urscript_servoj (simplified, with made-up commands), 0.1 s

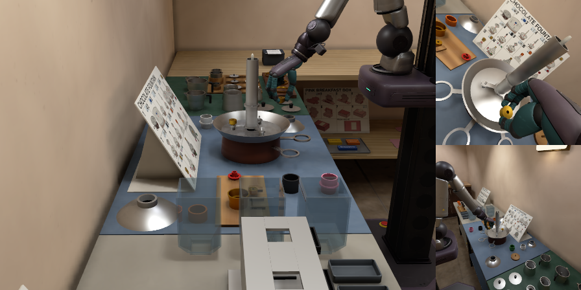R joints -1 17 19 130 -106 10 111, 449 129 186, 0 0 -100, 98 17 0, 17, tips 15 31 124, 24 62 125, 5 64 125, -11 43 56, -22 42 51. Torso joints 689. Base. Camera 658 1598 642, 0 -92 -39, -100 0 -1
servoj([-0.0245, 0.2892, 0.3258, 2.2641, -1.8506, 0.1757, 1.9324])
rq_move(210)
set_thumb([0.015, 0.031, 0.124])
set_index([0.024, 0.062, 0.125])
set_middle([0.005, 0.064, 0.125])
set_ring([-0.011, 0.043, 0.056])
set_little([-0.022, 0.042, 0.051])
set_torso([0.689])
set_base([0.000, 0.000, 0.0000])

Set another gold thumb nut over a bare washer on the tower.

servoj([0.0587, 0.3887, 0.2971, 2.1860, -1.9142, 0.2059, 1.9970])
rq_move(248)
set_thumb([0.016, 0.043, 0.121])
set_index([0.023, 0.057, 0.124])
set_middle([0.006, 0.056, 0.123])
set_little([-0.021, 0.041, 0.051])
